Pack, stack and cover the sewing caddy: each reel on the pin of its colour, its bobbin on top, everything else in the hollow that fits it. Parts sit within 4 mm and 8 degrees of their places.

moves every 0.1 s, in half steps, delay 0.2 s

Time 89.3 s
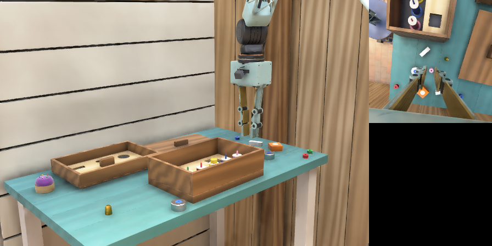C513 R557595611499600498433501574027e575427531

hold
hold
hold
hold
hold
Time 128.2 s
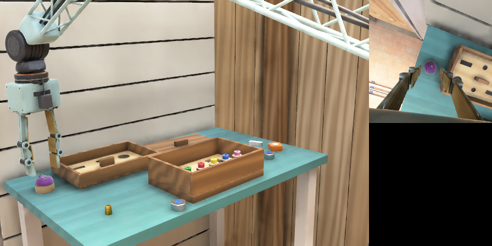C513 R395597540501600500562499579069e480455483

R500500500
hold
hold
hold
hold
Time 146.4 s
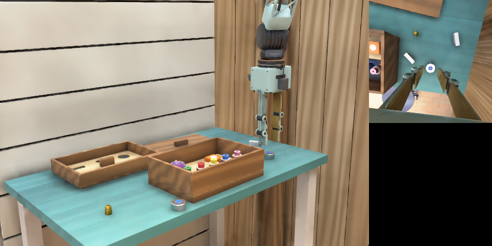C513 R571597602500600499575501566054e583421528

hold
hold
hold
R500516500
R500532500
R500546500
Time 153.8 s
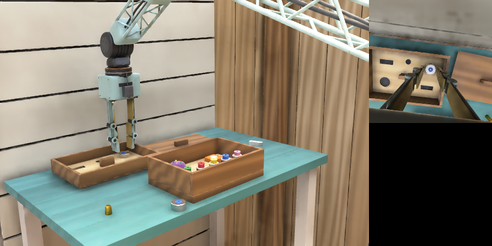C513 R445599601500600500578500562046e510459519

R544462411498520500500
R549466403498518498500
R550472400495516497500
R548476401495516497500
R549478403495514497500
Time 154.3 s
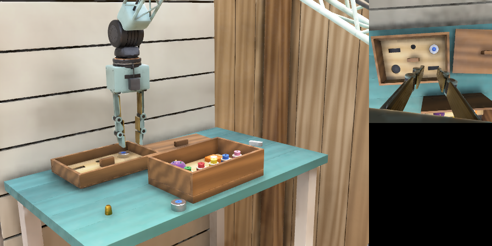C513 R456590579499600502588500547046e516433506

R550482400495514497500
R550482400495514497500
R550484400495512497500
R548486401495512497500
R550488400495514497500
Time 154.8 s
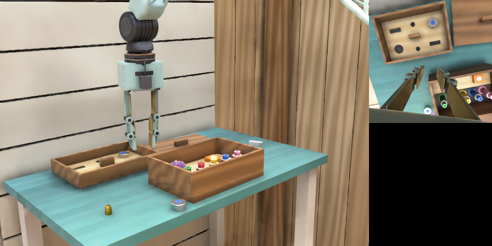C513 R468586557499600502593501537046e522417495

R550488400493514497500
R550490400493514497500
R548494401495514497500
R550498398495516497500
R550502400495518497500
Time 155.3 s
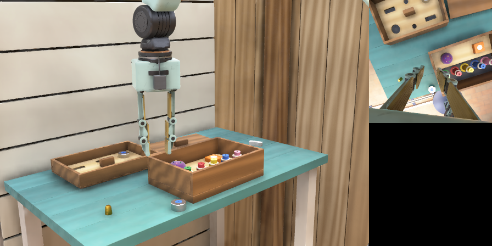C513 R481583531499600502597501525046e528402482

R549506405495518497500
R539512416495520497500
R530520438495522497500
R518536464496518499500
R508554487496510499500
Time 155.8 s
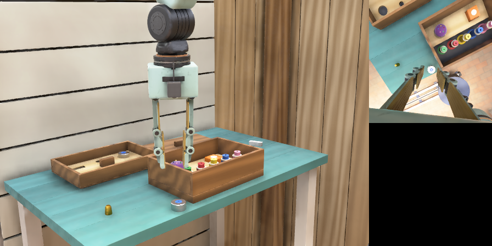C513 R493585506499600502600501506046e530393470

R502560498
R498552500
R500532498
R500514500
hold
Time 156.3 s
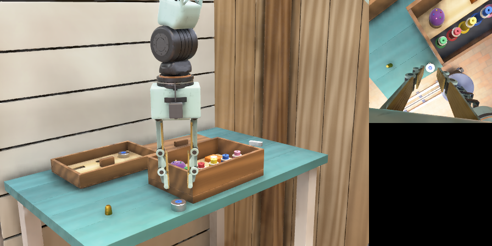C513 R494596504500600500600500501046e524400476

hold
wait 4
R500500500500500500507
hold
hold
hold
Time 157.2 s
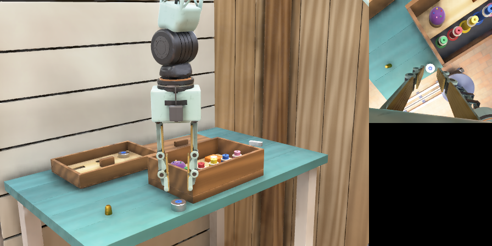C513 R494597504500600500600500502046e523401477

hold
hold
R500508500
R498524500
R498538498
R500546498
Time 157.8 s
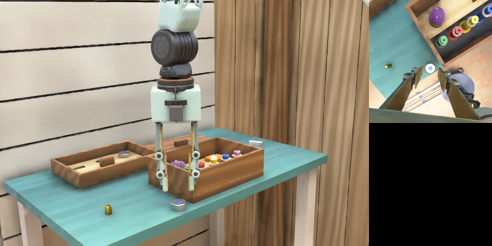C513 R494598504500600500600500502054e523402477

R500542500
R500534502
R500520500
hold
R500502500
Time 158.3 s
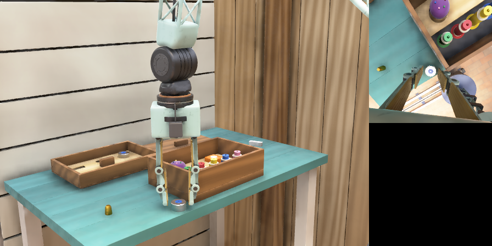C513 R494608504500600500600500501053e517410483

R500500500
hold
R500500500500500500460
R500500500500500500460
R500500500500500500460
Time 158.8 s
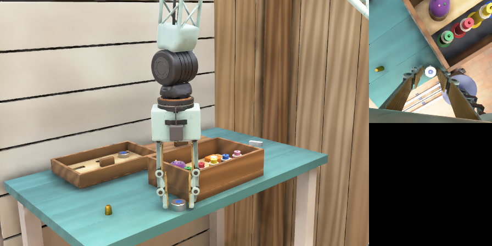C513 R494609504500600500600500502053e517410483

R500500500500500500460
R500500500500500500490
R500500500500500500490
R500484500500500500490
R500456500
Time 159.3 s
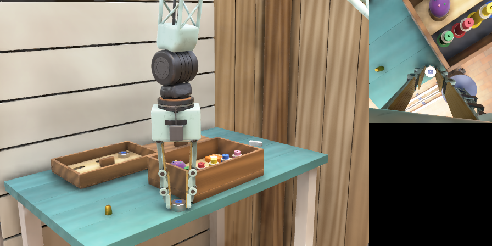C513 R494609504500600500600500501038e517410483

R498422500500498500500
R496398503500492500500
R482394513500486498500
R461402531498480498500
R437426549497476496500
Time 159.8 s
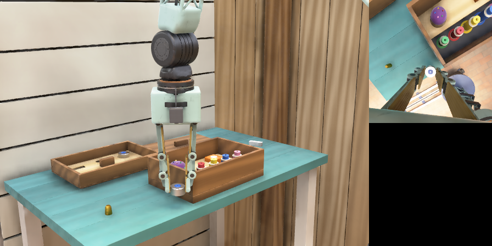C513 R493592505499600501600501505038e527396473

R419450562498476498500
R408476570500478500500
R403494575500478502500
R403506575502480502500
R403514575503482504500
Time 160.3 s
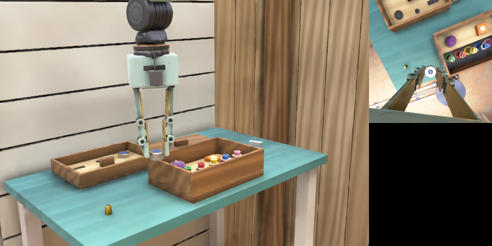C513 R475577518501600499597499525038e524399473

R403522575505482505500
R405528573503482506500
R406534570503482506500
R408542570505482505500
R408548570505482505500
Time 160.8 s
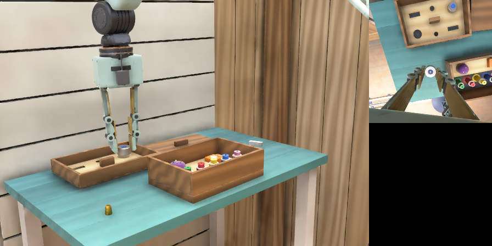C513 R451581537502600498591499541038e511416484

R410554568505480505500
R417560563503478504500
R430564554503476506500
R448560541505478505500
R470550525505482505500
